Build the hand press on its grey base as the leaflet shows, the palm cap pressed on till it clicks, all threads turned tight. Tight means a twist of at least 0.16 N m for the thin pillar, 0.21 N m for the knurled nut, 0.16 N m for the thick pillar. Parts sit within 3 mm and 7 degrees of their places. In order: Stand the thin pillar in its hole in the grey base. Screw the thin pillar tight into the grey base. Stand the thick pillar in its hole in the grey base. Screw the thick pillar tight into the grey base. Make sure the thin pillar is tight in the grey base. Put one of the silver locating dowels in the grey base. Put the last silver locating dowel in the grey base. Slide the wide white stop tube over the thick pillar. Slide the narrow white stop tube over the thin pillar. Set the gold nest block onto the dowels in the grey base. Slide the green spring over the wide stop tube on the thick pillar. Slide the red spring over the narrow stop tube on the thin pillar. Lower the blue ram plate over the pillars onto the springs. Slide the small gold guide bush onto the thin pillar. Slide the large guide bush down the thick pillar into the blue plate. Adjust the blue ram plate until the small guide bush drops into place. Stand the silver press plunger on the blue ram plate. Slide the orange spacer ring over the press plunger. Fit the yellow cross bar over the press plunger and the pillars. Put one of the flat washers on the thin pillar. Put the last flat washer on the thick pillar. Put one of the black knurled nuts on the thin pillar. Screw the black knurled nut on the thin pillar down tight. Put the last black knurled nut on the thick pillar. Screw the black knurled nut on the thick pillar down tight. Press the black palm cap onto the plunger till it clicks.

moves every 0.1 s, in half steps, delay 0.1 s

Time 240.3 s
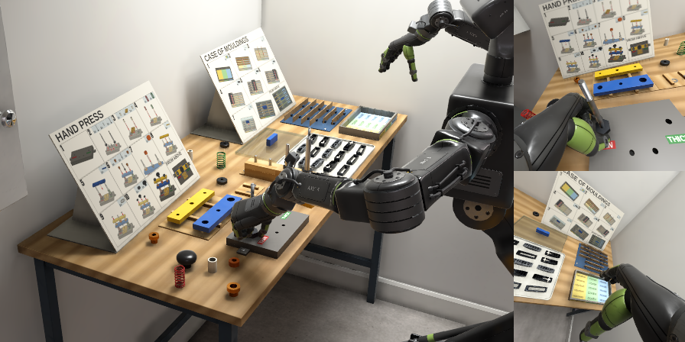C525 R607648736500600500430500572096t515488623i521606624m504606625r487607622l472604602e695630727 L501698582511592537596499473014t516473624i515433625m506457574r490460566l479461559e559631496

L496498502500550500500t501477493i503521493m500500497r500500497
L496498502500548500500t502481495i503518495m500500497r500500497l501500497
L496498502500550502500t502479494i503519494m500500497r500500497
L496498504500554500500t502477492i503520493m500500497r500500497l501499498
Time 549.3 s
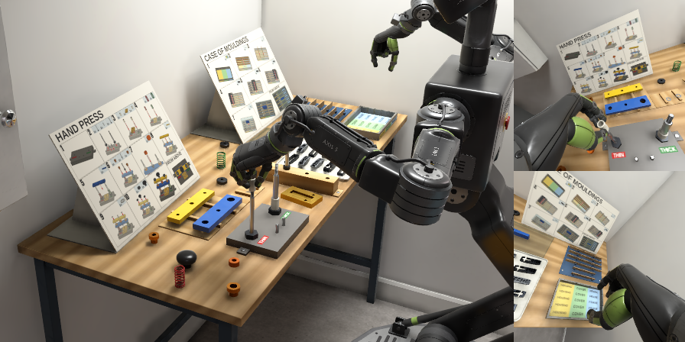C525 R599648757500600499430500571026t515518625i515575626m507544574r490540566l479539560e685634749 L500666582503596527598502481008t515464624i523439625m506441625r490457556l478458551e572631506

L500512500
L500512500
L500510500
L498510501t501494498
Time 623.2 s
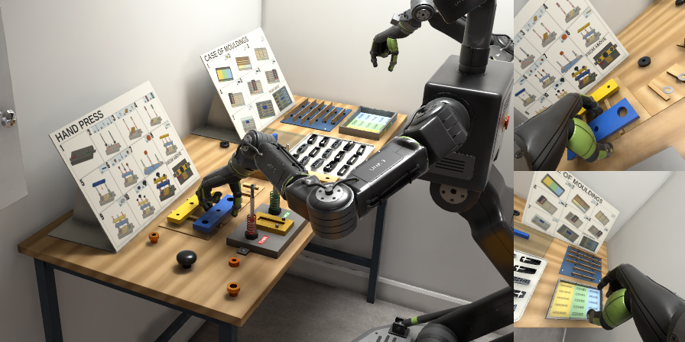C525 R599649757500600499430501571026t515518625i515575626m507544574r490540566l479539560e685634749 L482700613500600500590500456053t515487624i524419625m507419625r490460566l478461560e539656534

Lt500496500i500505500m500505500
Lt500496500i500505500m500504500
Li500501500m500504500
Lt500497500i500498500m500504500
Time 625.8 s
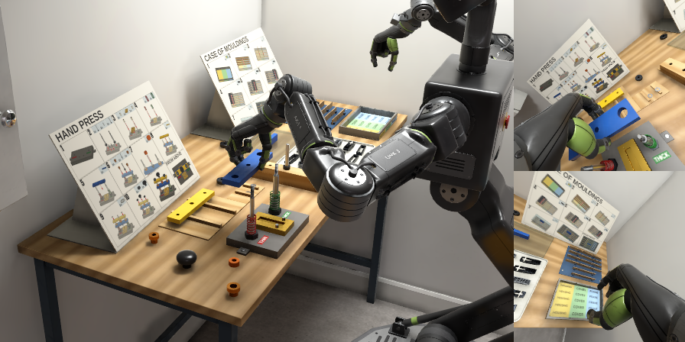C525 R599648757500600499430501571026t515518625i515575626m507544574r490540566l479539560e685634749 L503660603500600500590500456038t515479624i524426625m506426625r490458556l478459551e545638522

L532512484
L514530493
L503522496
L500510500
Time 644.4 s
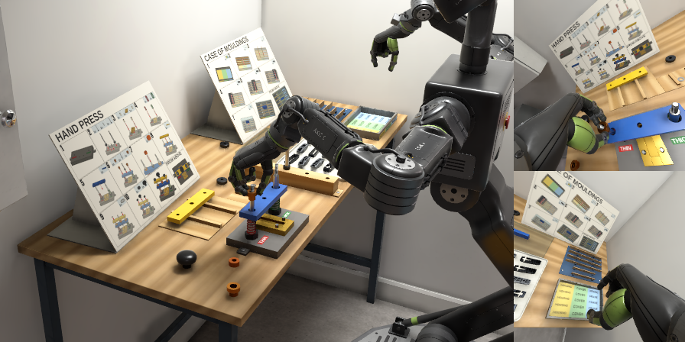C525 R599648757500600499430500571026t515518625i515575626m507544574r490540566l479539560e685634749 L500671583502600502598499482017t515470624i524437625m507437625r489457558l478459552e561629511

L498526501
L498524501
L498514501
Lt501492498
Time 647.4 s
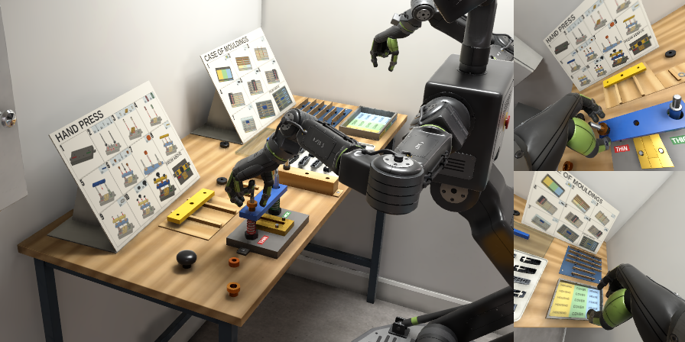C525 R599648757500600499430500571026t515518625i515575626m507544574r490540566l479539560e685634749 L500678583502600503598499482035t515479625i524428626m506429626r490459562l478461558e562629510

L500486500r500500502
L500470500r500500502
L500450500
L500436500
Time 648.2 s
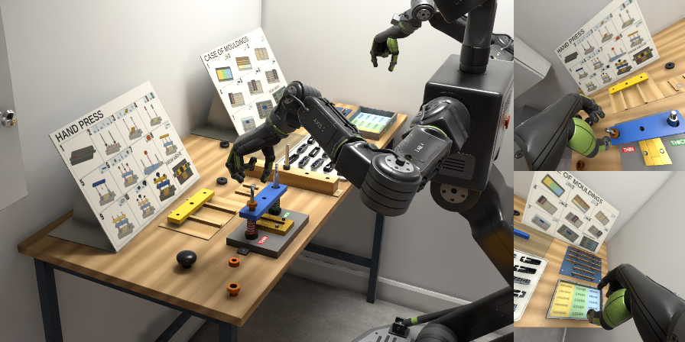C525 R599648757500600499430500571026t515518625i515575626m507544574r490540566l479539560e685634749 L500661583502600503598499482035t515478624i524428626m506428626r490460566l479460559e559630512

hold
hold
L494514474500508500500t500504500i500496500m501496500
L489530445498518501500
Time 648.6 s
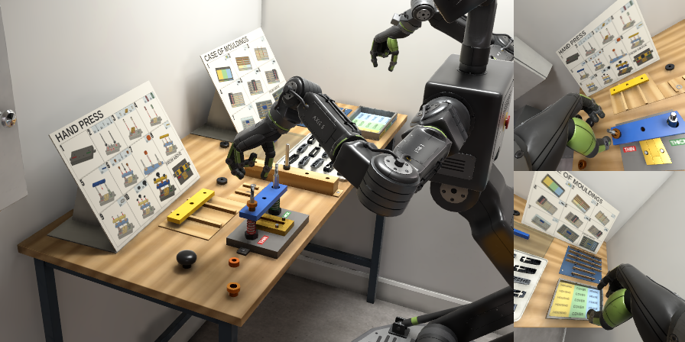C525 R599649757500600499430501571026t515518625i515575626m507544574r490540566l479539560e685634749 L499662582502600503598498480036t515479624i524427626m506428626r490460566l479460559e562629510

L488542419499524503500t500503500i500497500
L486550407501528502500
L485552399499530503500
L482552398499530503500e547480491
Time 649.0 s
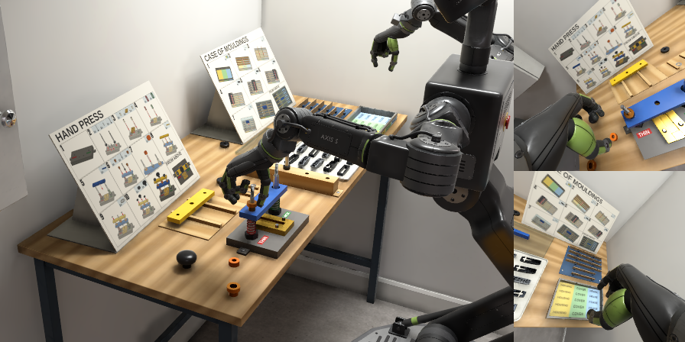C525 R599648757500600499430500571026t515518625i515575626m507544574r490540566l479539560e685634749 L497672563502600501592499460042t515482624i524425626m507425626r490460566l479460559e578616506

L482552398499530503500e530502492
L483554400499532503500
L484558403497532504500
L486560416497528504500
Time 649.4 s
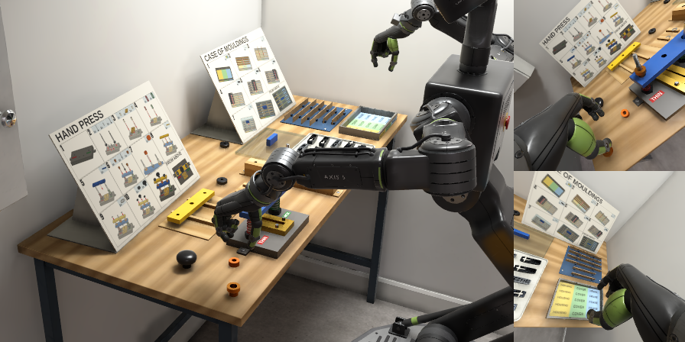C525 R599648757500600499430500571026t515518625i515575626m507544574r490540566l479539560e685634749 L493684541500600501581500441042t515482624i524425626m507425626r490460566l479460559e581619504

L491558449499518503500
L495550480
L499532498
L501514502
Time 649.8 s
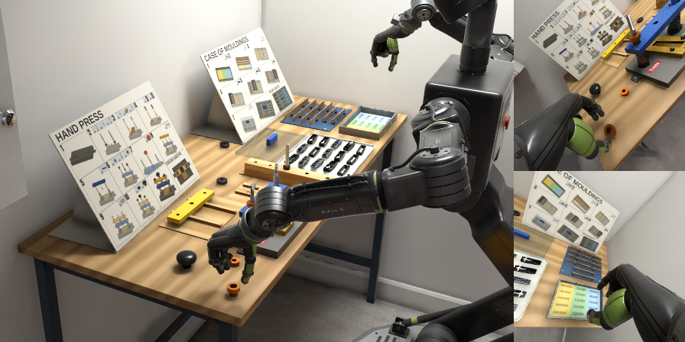C525 R599648757500600499430500571026t515518625i515575626m507544574r490540566l479539560e685634749 L492695534499600501576501435042t515482624i524425626m507425626r490460566l479460559e579622504

hold
hold
L498498501
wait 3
L498510501499500498500
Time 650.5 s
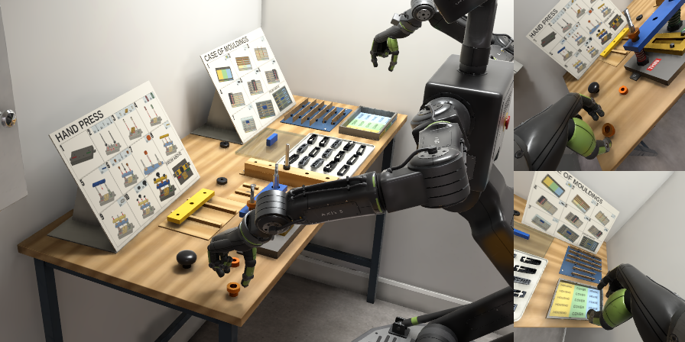C525 R599648757500600499430500571026t515518625i515575626m507544574r490540566l479539560e685634749 L492695534499600500576501435042t515482624i524425626m507425626r490460566l479460559e579623504

L497522499
L497526499
L499522498
L500514500
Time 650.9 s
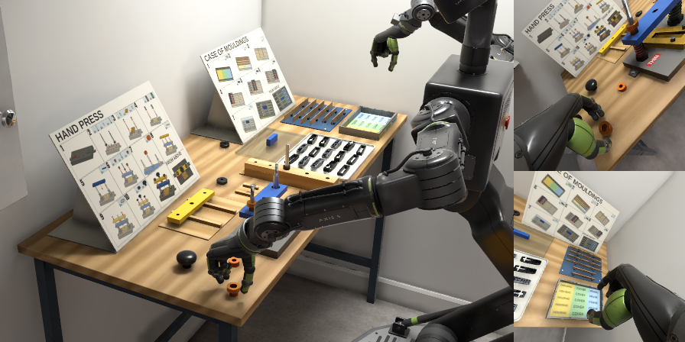C525 R599648757500600499430500571026t515518625i515575626m507544574r490540566l479539560e685634749 L492700533500600500576500435042t515482624i524425626m507425626r490460566l479460559e577624505

hold
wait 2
Lt500494500i500506500m500506500
hold
Lt500494500i500506500m500506500
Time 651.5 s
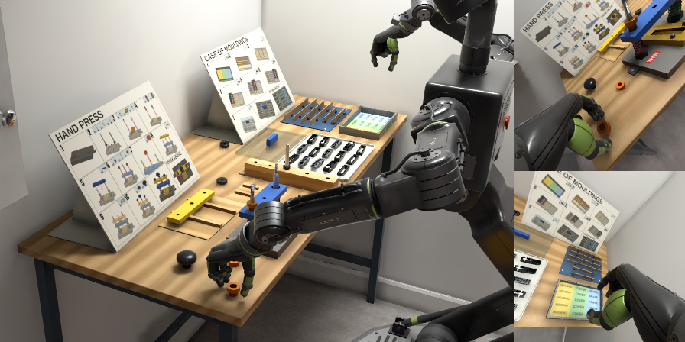C525 R599648757500600499430500571026t515518625i515575626m507544574r490540566l479539560e685634749 L492701533500600500576500435037t515479625i524427626m507427626r490460566l479460559e577624505

Lt500495500i500506500m500506500
Lt500496500i500506500m500506500
Lt500496500i500506500m500506500
Lt500495500i500506500m500506500
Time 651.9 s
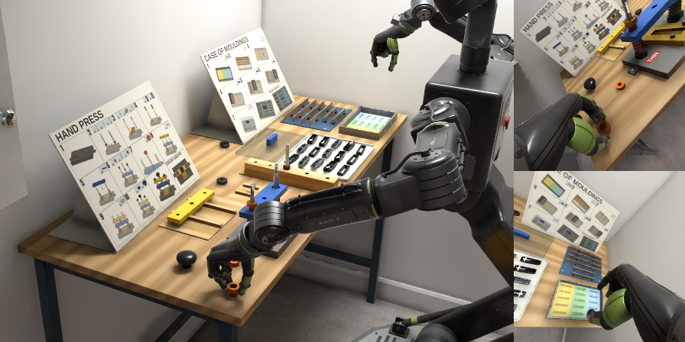C525 R599648757500600499430500571026t515518625i515575626m507544574r490540566l479539560e685634749 L492701533500600500576500435024t515473625i524435626m507435626r490460566l479460559e577624505

Lt500498499i500502499m500502499
Lt500494498i499503499m499503498r500500499l500500499
Lt501490497i499503498m499504497r500500497l500500497
hold
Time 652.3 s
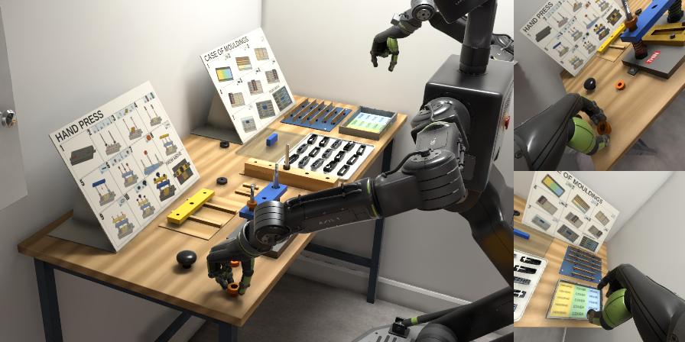C525 R599648757500600499430500571026t515518625i515575626m507544574r490540566l479539560e685634749 L492701533500600500576500435021t515473624i524437625m506436625r490460565l479460559e577624505

Li499504499m500504499r500500497
Lr500500497l501499498
Ll501499498
Lr500500497l501499498
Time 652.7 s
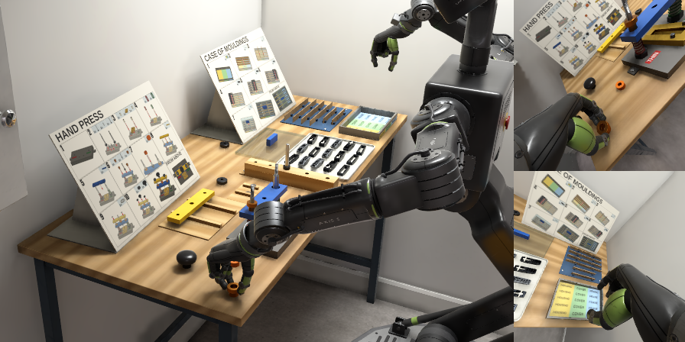C525 R599648757500600499430500571026t515518625i515575626m507544574r490540566l479539560e685634749 L492701533500600500576500435021t515472624i524436625m506436626r490460561l479460556e577624505

Lr500499497l500500498
L500496500
L500488500r500499498l500500498
L499476503
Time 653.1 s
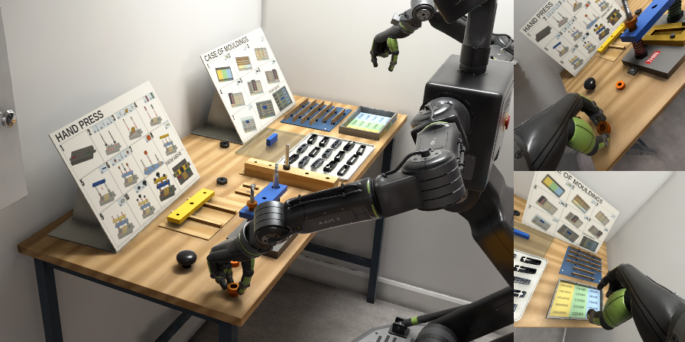C525 R599648757500600499430500571026t515518625i515575626m507544574r490540566l479539560e685634749 L492700533500600500576500435021t515472624i524436625m506436626r490459558l478459553e577624505

L499462503
L501448502t500492498r500499499l500499499
L501424502
L502404504
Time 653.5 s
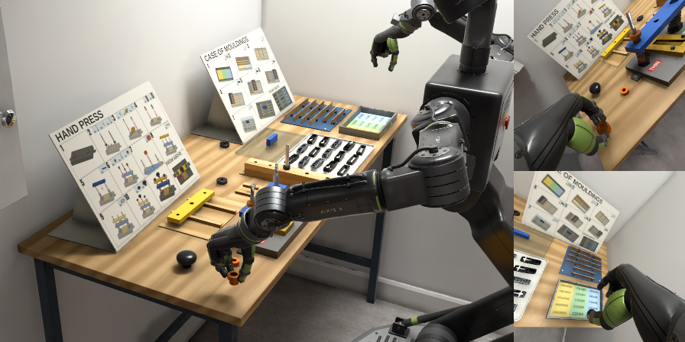C525 R599648757500600499430500571026t515518625i515575626m507544574r490540566l479539560e685634749 L492689533500600500576500435021t515472624i524436625m506436626r490458557l478459552e580621504

L505394515r499499499
L510396535
L519420566
L526448596
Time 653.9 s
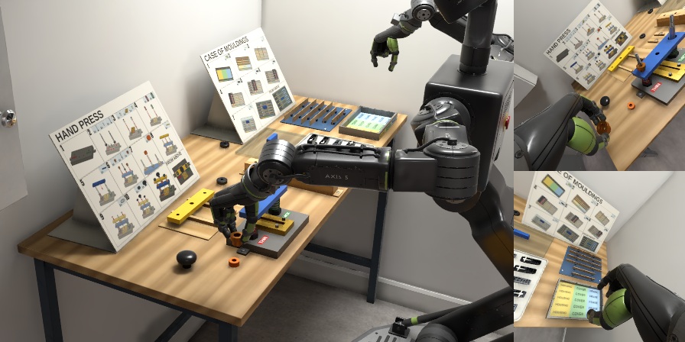C525 R599648757500600499430500571026t515518625i515575626m507544574r490540566l479539560e685634749 L494669541500600500576500435021t515472624i524437625m506436626r490458556l478458551e583618504

L529466610
L530472614
L530472614e469510506
L532474613501502497500e456526506
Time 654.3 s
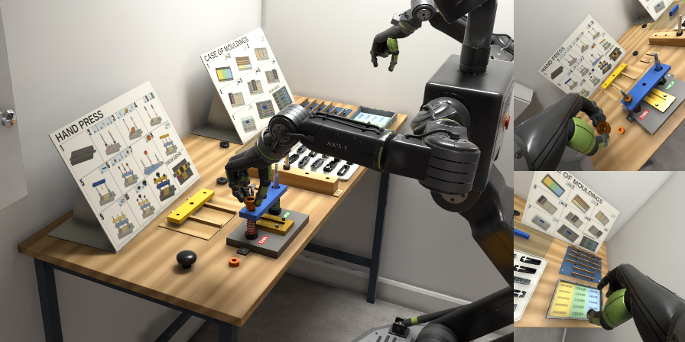C525 R599648757500600499430500571026t515518625i515575626m507544574r490540566l479539560e685634749 L501662565500600499576500435021t515472624i524437625m506436626r489458556l478458551e580617505

L530474614
L530474614
L531474611
L531474611
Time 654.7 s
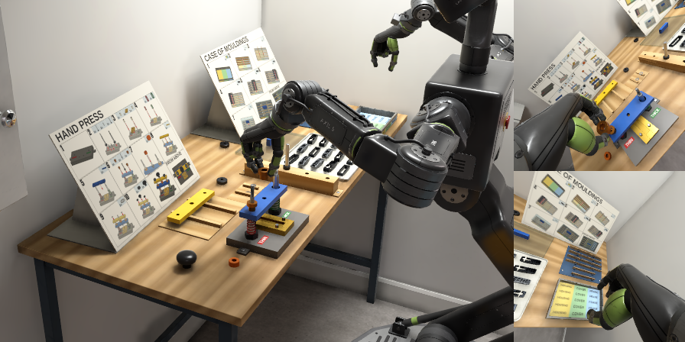C525 R599648757500600499430500571026t515518625i515575626m507544574r490540566l479539560e685634749 L508657589500600500575500434021t515472624i524437625m506436626r489458556l478458551e564627509

L532474613
L530480608
L520508579
L512538543
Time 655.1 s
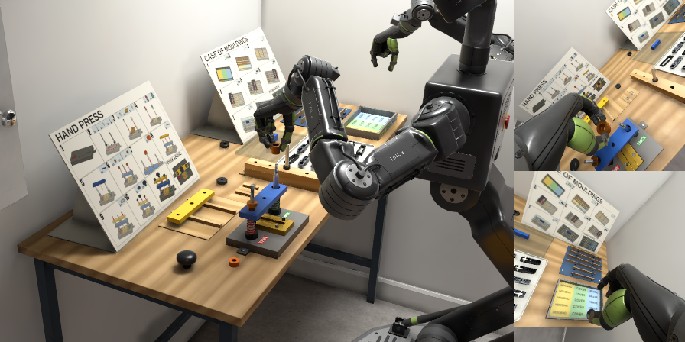C525 R599649758500600499430501572026t515518625i515575626m507544574r490540566l479539560e685634749 L514654610500600500576500435021t515472624i524437625m506436626r489458556l478458551e541641526

L507540514
L503524501500500500500
L499512498
hold
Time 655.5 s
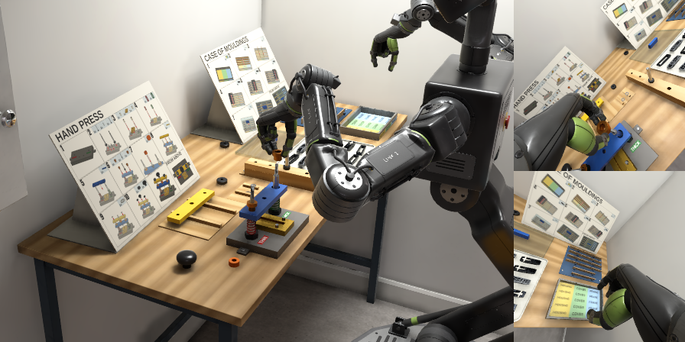C525 R599648757500600499430500571026t515518625i515575626m507544574r490540566l479539560e685634749 L515660612500600500576500435021t515472624i524437625m506436626r489458556l478458551e541643527

L500500500
hold
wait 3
L497500499
L496500500504500498500
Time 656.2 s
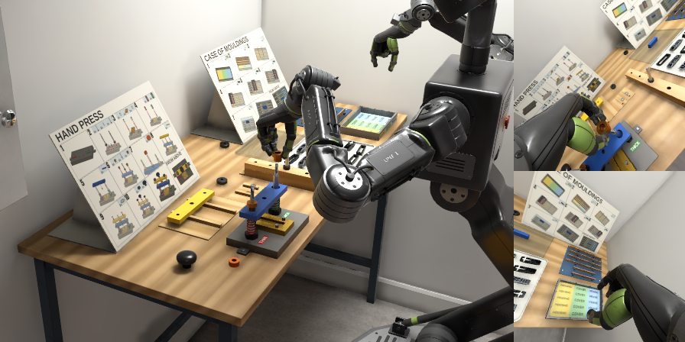C525 R599648757500600499430501571026t515518625i515575626m507544574r490540566l479539560e685634749 L515660612500600500576500435021t515472624i524437625m506436626r489458556l478458551e541643526

L496504500
L499506498
L499510498
L500510500
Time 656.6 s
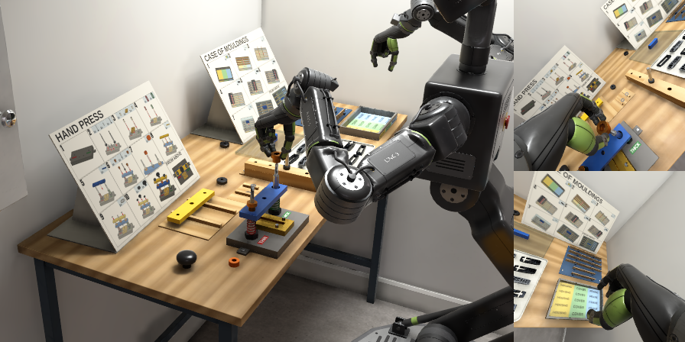C525 R599649757500600499430501571026t515518625i515575626m507544574r490540566l479539560e685634749 L514662612501600502576500435021t515472624i524437625m506436626r489458556l478458551e542643525

L500510500
L500510500
L499510498
L499510498
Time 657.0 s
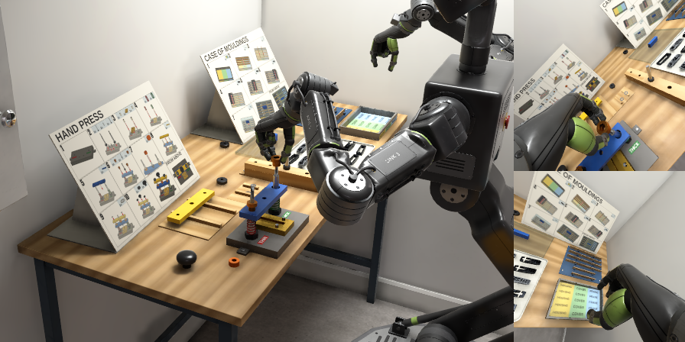C525 R599649757500600499430501571026t515518625i515575626m507544574r490540566l479539560e685634749 L514664613501600502576500435021t515472624i524437625m506436626r489458556l478458551e543643525

L500510500
L500510500
L499512498
L499512498
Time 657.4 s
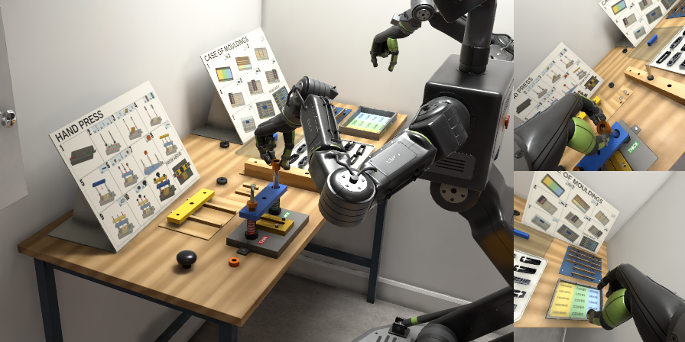C525 R599649757500600499430501571026t515518625i515575626m507544574r490540566l479539560e685634749 L514667612501600502576500435021t515472624i524437625m506436626r489458556l478458551e544644524

L502510499
L502510499
L500510500
L499510498t499492499m500505498r500499499l500500499
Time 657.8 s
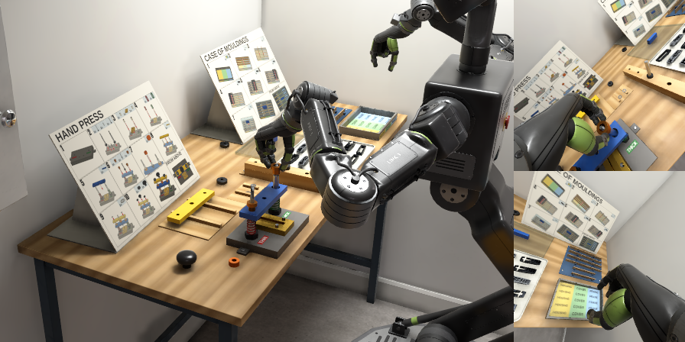C525 R599648757500600499430501571026t515518625i515575626m507544574r490540566l479539560e685634749 L514669612501600502576500435021t515472624i524437625m506436626r489458556l478458551e545644523

L500510500
L500508500
L500504500
hold
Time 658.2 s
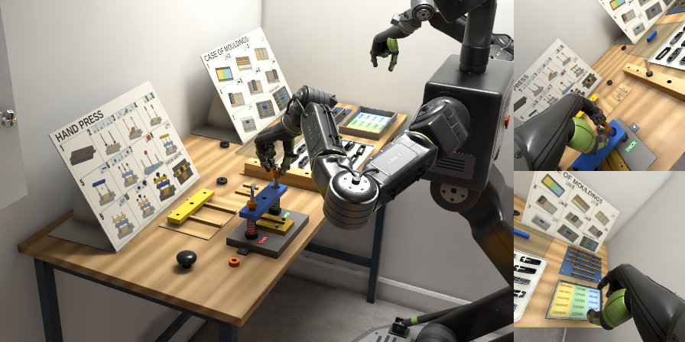C525 R599648757500600499430501571026t515518625i515575626m507544574r490540566l479539560e685634749 L514671612501600502576500434021t513473625i523437625m506436625r490457555l478458551e545644523

Lt502491498
hold
L497502499
L497512499503500501500
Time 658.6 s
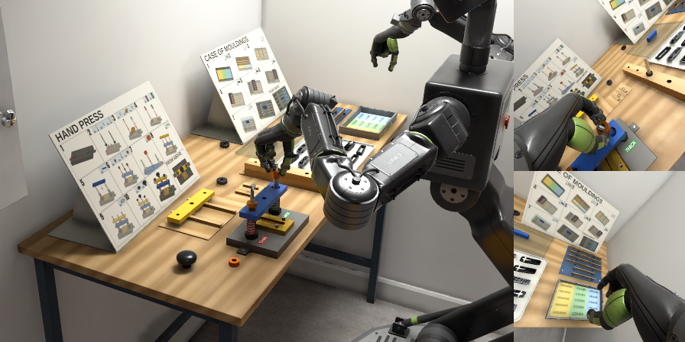C525 R599648757500600499430501571026t515518625i515575626m507544574r490540566l479539560e685634749 L514672612501600502576500434021t514473625i524437625m506436625r490457555l478458551e545644523

L498522501
L498524501
L498520501
L498512501
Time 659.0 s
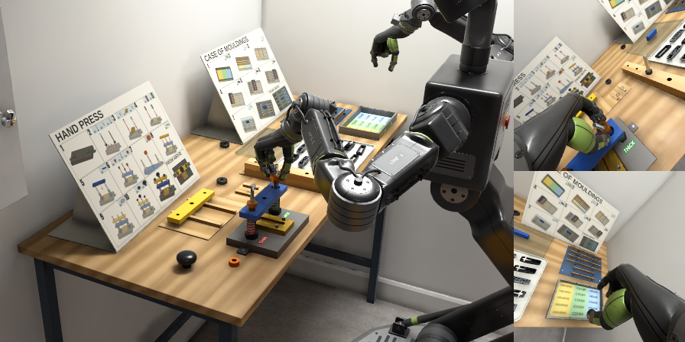C525 R599648757500600499430500571026t515518625i515575626m507544574r490540566l479539560e685634749 L514676612501600503575501434021t515473625i523437625m506437625r490457555l478458551e547645521

hold
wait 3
L496500502
L496504502
L496508502
